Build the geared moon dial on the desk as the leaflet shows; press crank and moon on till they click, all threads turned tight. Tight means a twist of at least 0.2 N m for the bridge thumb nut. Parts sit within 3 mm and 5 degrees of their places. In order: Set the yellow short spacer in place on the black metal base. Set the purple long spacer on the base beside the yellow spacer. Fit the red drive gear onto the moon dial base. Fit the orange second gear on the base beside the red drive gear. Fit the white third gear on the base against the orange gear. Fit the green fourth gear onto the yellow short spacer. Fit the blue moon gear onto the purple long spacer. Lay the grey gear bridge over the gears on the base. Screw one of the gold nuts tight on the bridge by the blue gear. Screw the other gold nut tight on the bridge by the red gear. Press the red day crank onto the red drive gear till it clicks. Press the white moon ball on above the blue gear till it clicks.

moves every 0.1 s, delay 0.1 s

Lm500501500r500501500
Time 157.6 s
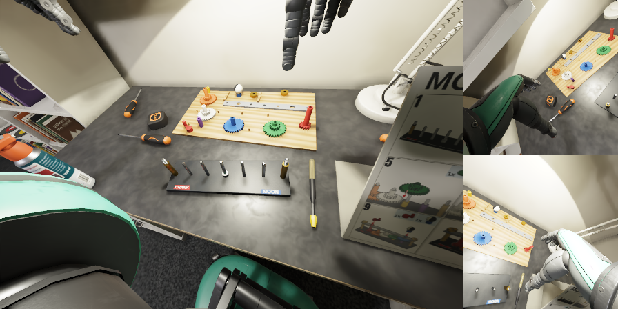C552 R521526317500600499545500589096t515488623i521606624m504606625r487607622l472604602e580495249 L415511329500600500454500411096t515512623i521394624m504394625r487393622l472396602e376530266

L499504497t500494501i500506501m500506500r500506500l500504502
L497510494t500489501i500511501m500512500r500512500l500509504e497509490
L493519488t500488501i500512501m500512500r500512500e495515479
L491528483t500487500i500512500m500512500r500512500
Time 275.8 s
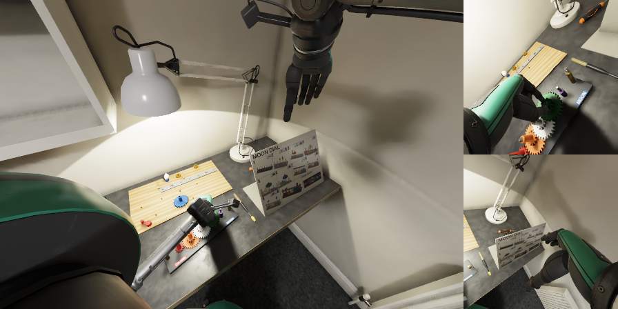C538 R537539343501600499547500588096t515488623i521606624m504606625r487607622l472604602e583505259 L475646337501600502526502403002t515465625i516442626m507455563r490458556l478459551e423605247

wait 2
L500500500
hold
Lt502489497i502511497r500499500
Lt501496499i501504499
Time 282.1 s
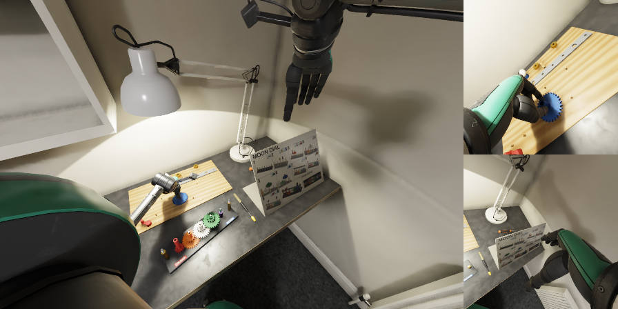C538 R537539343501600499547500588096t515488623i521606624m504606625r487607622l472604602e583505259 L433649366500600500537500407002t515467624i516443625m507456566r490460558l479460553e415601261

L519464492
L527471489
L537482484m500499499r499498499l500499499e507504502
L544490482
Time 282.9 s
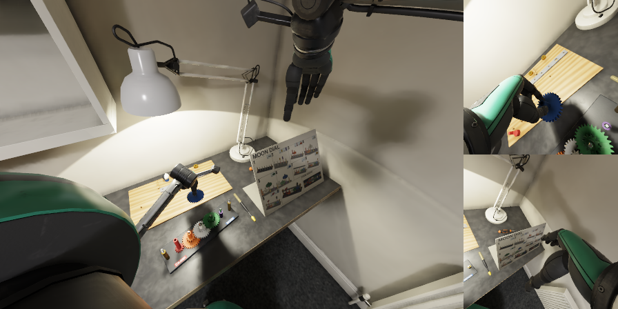C538 R537539343501600499547500588096t515488623i521606624m504606625r487607622l472604602e583505259 L459632355500600500536500407003t515467624i516443625m507455563r490457556l478458551e422604263

L547501481
L543503483e520506503
L533507487
L522510491
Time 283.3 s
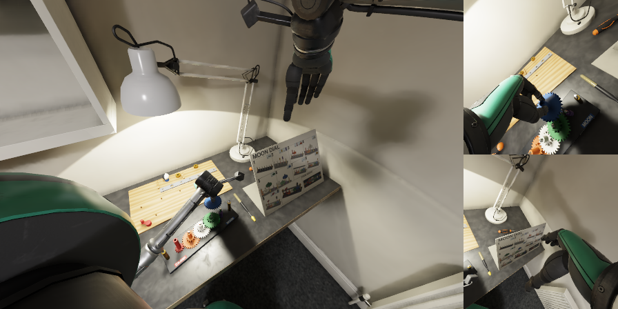C538 R537539343501600499547500588096t515488623i521606624m504606625r487607622l472604602e583505259 L478633347500600500536500407003t515467624i516443625m507455563r490457556l478458551e431608263

L511510495
L504506498
L501503500
L500501500
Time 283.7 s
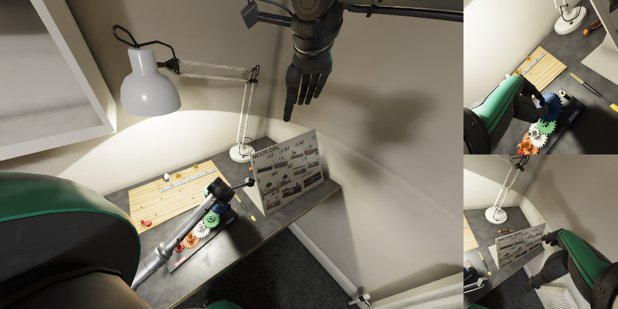C538 R537539343501600499547500588096t515488623i521606624m504606625r487607622l472604602e583505259 L485636345500600500536500407003t515467624i516443625m507455563r490457556l478458551e434608263

hold
hold
hold
L499501500501499500500
L499503499502496500500
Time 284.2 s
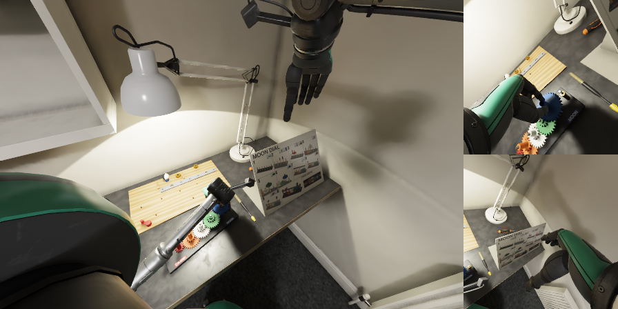C538 R537539343501600499547500588096t515488623i521606624m504606625r487607622l472604602e583505259 L485636345500600500536500407003t515467624i516443625m507455563r490457556l478458551e434608263

L499505499503494500500
L499506499503493500500
L499505500502494501500
L500504500
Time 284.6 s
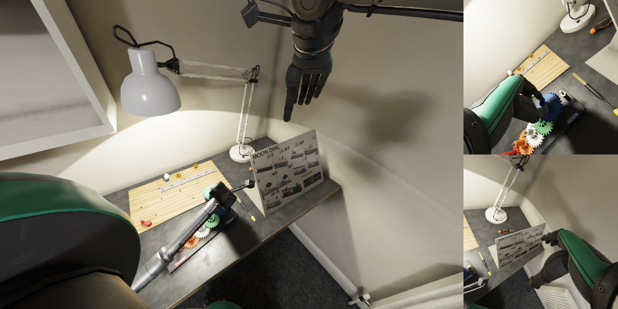C538 R537539343501600499547500588096t515488623i521606624m504606625r487607622l472604602e583505259 L484639345500600503544503410003t515467624i516443625m507455563r490457556l478458551e435609261

L500504500
L500504500
L500504500
L500503500
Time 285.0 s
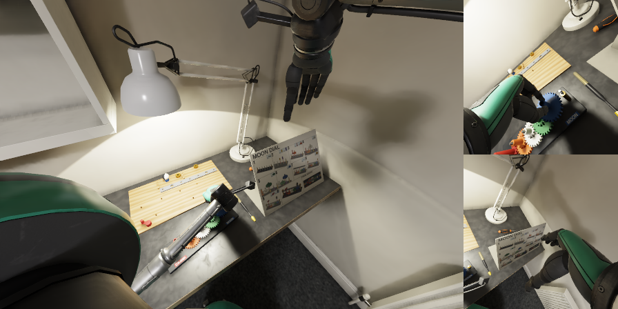C538 R537539343501600499547500588096t515488623i521606624m504606625r487607622l472604602e583505259 L484641345499600504545504411003t515467624i516443625m507455563r490457556l478458551e436609261

L500503500
hold
hold
hold
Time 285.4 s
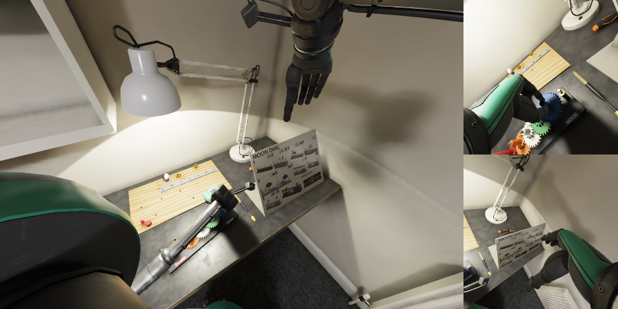C538 R537539343501600499547500588096t515488623i521606624m504606625r487607622l472604602e583505259 L484642345499600504545504411003t515467624i516443625m507455563r490457556l478458551e436609261

L500503499
L500507499500499499500
L500510499
L500509500
hold
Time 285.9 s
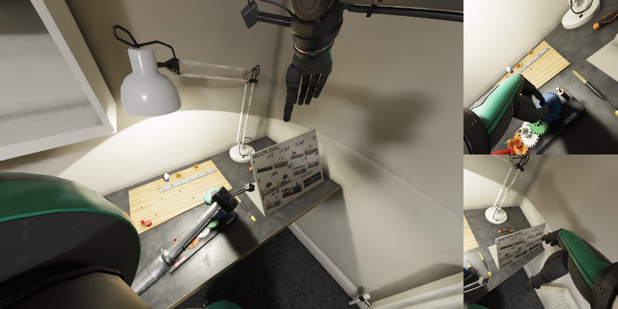C538 R537539343501600499547500588096t515488623i521606624m504606625r487607622l472604602e583505259 L484644345500600504546503411003t515467624i516443625m507455563r490457556l478458551e436609260

hold
L500500499
hold
hold
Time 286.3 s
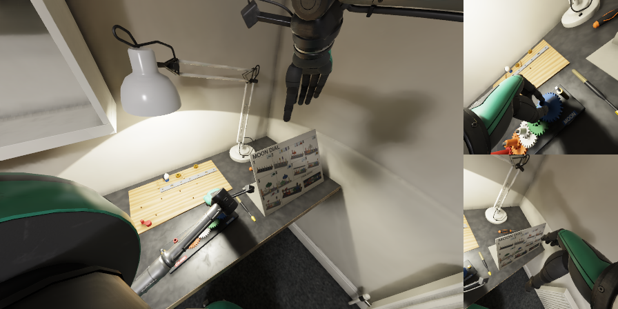C538 R537539343501600499547500588096t515488623i521606624m504606625r487607622l472604602e583505259 L484646345500600504546503411003t515466624i516443625m507455563r490457556l478458551e436609259

hold
Lt502490497i502509497
Lt501501501i500495501m500500502r500500501
Lt500518503i499480503m500502503r500501502l500501501
Lt499534502i499460500m499500505r500502506l501502503
Lt499539499m499501508r501503506l501503505
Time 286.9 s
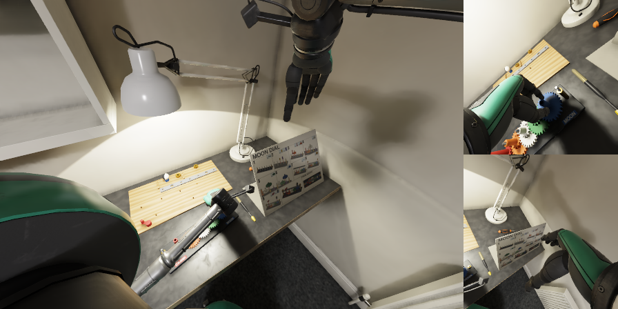C538 R537539343501600499547500588096t515488623i521606624m504606625r487607622l472604602e583505259 L484646345500600504546503411019t516476626i515429628m507456565r490458557l478459551e436609259

Li500474495m500501507r500501507l500500505
Lt500515497m500500506l500501505
Lt500507498r500499503
Ll501501502
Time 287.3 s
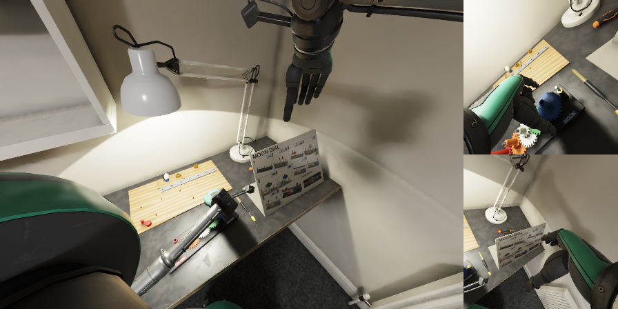C538 R537539343501600499547500588096t515488623i521606624m504606625r487607622l472604602e583505259 L484646345500600504546503411070t515511623i515395624m506457574r490460565l478461558e436609259

Lr500500501l501500501
hold
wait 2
L500492500t500492502i500511502
L499484501t500486501i500516500
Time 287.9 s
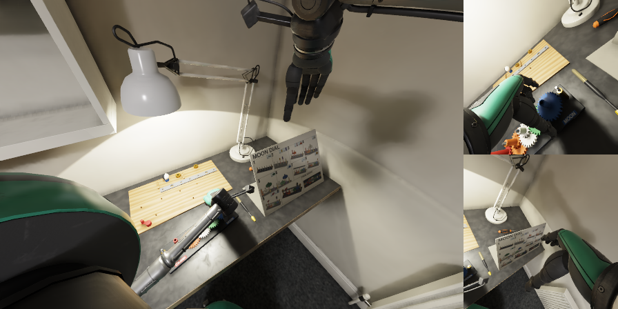C538 R537539343501600499547500588096t515488623i521606624m504606625r487607622l472604602e583505259 L484646345500600504546503411072t515512623i515394624m506456574r490460566l479461559e436609259

L496481506t500486501i500516496
L491483513i500512488
L482488524500499500500i501512484e494497516
L474493533i501510488
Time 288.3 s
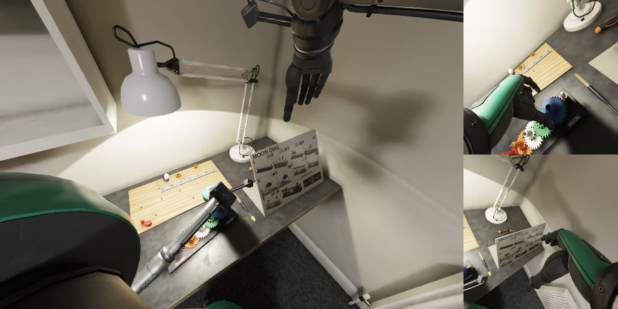C538 R537539343501600499547500588096t515488623i521606624m504606625r487607622l472604602e583505259 L482639347500600504546503411046t515497626i515415619m506456574r490460566l479461559e436609262

L470497537499499500500t500501497i500503494
L470499536499499500500t500495493i500502499
L471500535t501489485
L472500534500499500500t501489484
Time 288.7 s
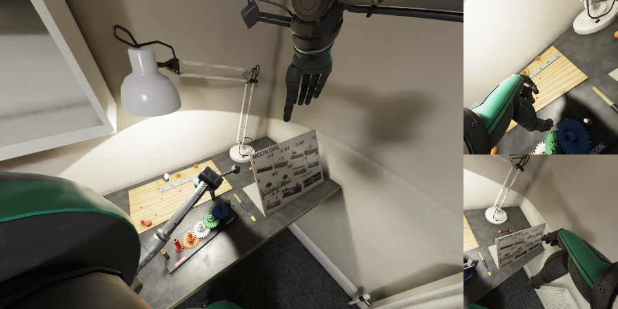C538 R537539343501600499547500588096t515488623i521606624m504606625r487607622l472604602e583505259 L471637361500600503547502412039t515494623i516424608m506456574r490460566l479461559e433607270

L469500537t500492490
L466500542500500500500t499502503i500503499m500500499r500500499e492490526
L463501544499500500500t500502501i500501500m500501500r500501500e492487529
L463502544t500501499m500501500r500501500
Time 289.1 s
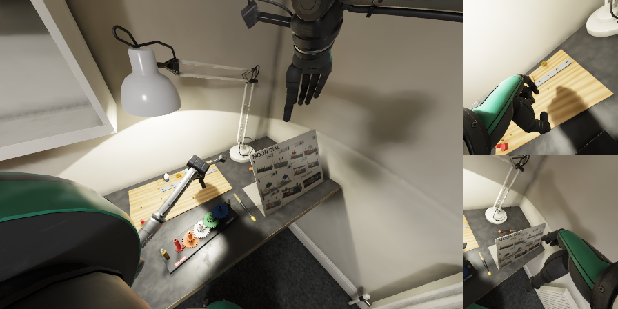C538 R537539343501600499547500588096t515488623i521606624m504606625r487607622l472604602e583505259 L460637375500600502548502412027t516483608i516425608m506456574r490460566l479461559e431604279

L464506544t500496496i500502499m500500499r500500499
L466513542500499500500t500494497i501505498m500500497r500500497l500500498
L471522536t500493498i501506498m500500497r500500497l501500497
L477530528t500499499i499497501m500500501r500500501l500500501
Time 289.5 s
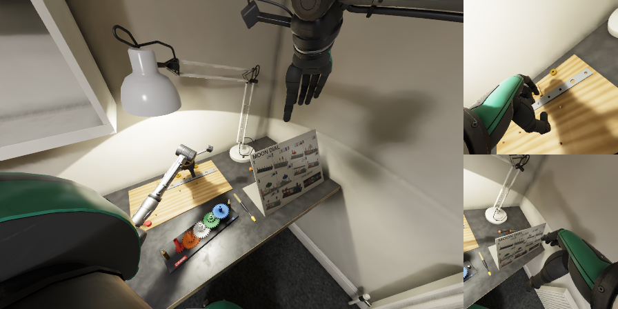C538 R537539343501600499547500588096t515488623i521606624m504606625r487607622l472604602e583505259 L443640395501600500548500413024t516482608i517429606m506457573r490460565l479461559e430598291

L486534517l500500502
L493532508
L499524502t501501500
L500514500
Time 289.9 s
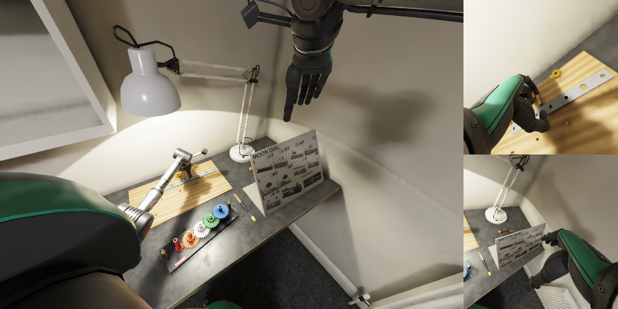C538 R537539343501600499547500588096t515488623i521606624m504606625r487607622l472604602e583505259 L436653404501600500549499413024t516480607i516426607m506457574r490460566l479461559e434595298

L501505500
hold
hold
hold
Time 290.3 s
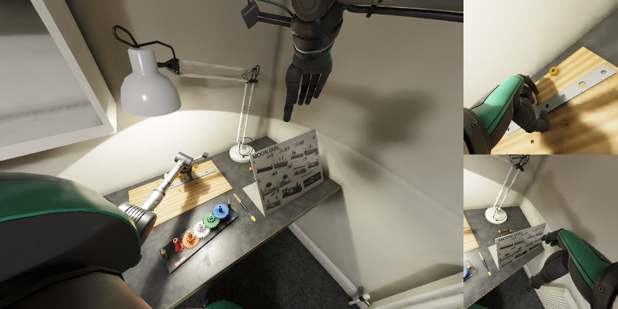C538 R537539343501600499547500588096t515488623i521606624m504606625r487607622l472604602e583505259 L436656404500600500549500413024t517481607i516426607m506457574r490460566l479461559e435595298

hold
L499507500499500501500
L498515500
L498519499
L499519499
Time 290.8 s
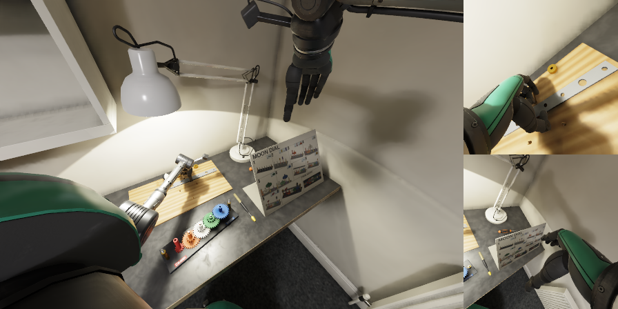C538 R537539343501600499547500588096t515488623i521606624m504606625r487607622l472604602e583505259 L436660404499600499549500413024t517481607i516426607m506457574r490460566l479461559e436594299

L500515499
L501510500
hold
L500501500
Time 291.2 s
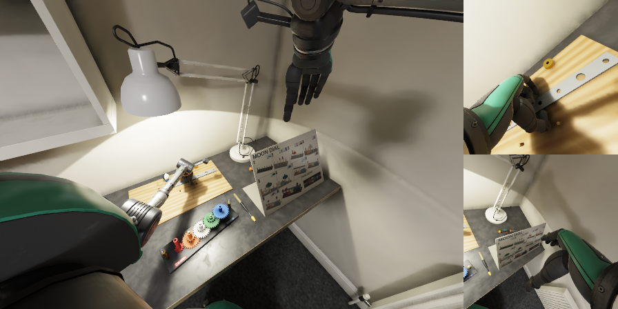C538 R537539343501600499547500588096t515488623i521606624m504606625r487607622l472604602e583505259 L435666404500600499549500413024t517481607i516426607m506457574r490460566l479461559e438594300

hold
Lt500496500i500505501
hold
Lt500495500
Li501505500
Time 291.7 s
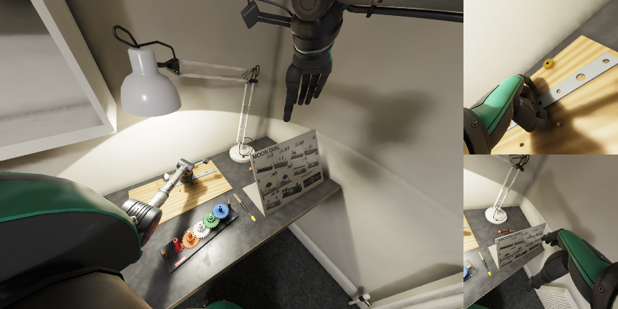C538 R537539343501600499547500588096t515488623i521606624m504606625r487607622l472604602e583505259 L435666404499600500549500413020t517478607i517429608m506457574r490460566l479461559e438594301

Li501505500
Lt501498499i501505500
Lt500497500i500505501
Lt500500499i500501500
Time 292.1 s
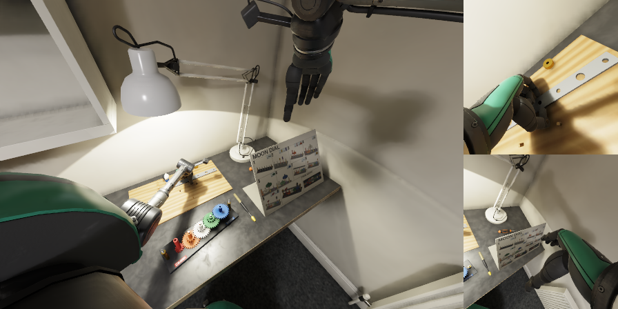C538 R537539343501600499547500588096t515488623i521606624m504606625r487607622l472604602e583505259 L435666404499600500549500413014t517475606i518435607m506457574r490460566l479461559e438594301

Lt500498499i500502499m500500499r500499498l500499499
Lt501495498i501505497m500500497r500500497l501500497
Lr500500497l501500497
Lt500494498i501507498m500500497r500500497l501500497
Lm500500497r500500497
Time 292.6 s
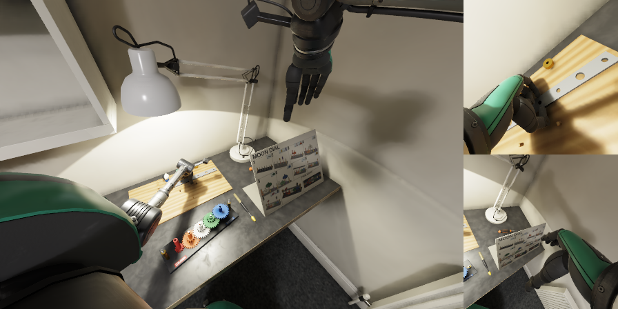C538 R537539343501600499547500588096t515488623i521606624m504606625r487607622l472604602e583505259 L435666404499600500549500413013t517473606i518435607m506457571r490460563l479461556e438594301

Lm500500497r500500497l500500498
L500501500m500500497r500500497l500500498
hold
Lm500500497r500499497l500499498
hold
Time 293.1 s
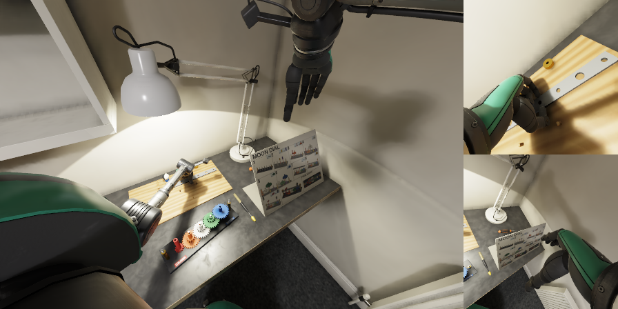C538 R537539343501600499547500588096t515488623i521606624m504606625r487607622l472604602e583505259 L435666404499600500549500413013t517473607i518435608m506457567r490460559l479461553e438594301

Lm500500497
Lm500499498r499499499l500499499
hold
L500499500
L500495500m500499499r500498499l500499499
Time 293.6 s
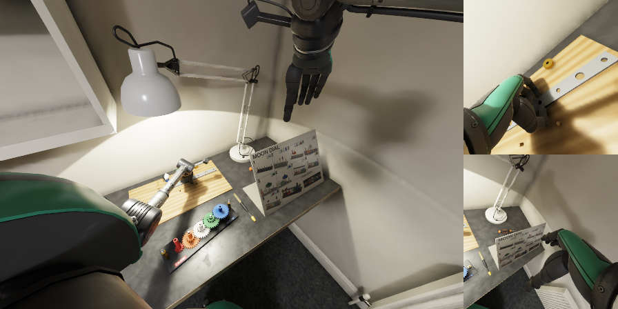C538 R537539343501600499547500588096t515488623i521606624m504606625r487607622l472604602e583505259 L435666404500600500549500413013t517473607i517435608m506456563r490459557l478459551e438594301

L500491500
L499487500
L500483499
L501476498500499500500
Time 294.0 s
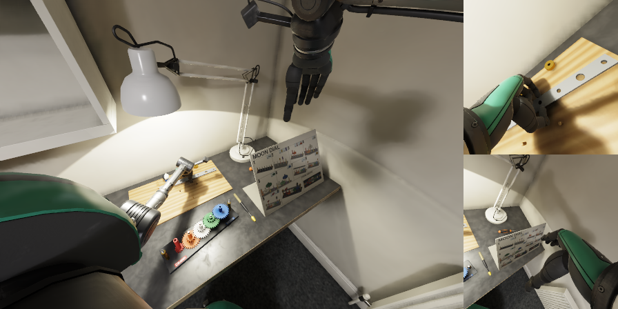C538 R537539343501600499547501588096t515488623i521606624m504606625r487607622l472604602e583505259 L435663404499600499549500413013t517473607i517435608m506455562r490457556l478458551e437594299

L503468491
L505463482
L509465471500499500500e481510474
L513470461500498500500
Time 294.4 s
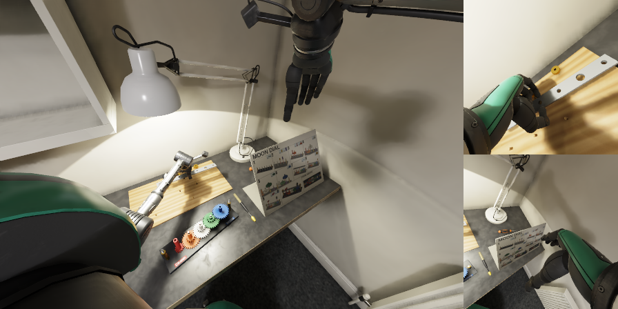C538 R537539343501600499547501588096t515488623i521606624m504606625r487607622l472604602e583505259 L437651400499600500550500413013t517473607i517435608m506455562r490457556l478458550e432597294

L516479453499497500500
L518486449499495499500
L518492448499494500500
L519495447499493500500
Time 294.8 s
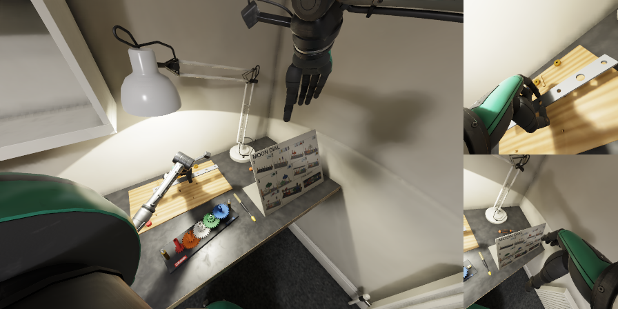C538 R537539343501600499547501588096t515488623i521606624m504606625r487607622l472604602e583505259 L443642382500600500553501415013t517473607i517435608m506455562r490457556l478458550e427602280

L519496447499493500500
L520496447499493500500
L520496447499494500500e501505467
L520495448499495500500e500503468
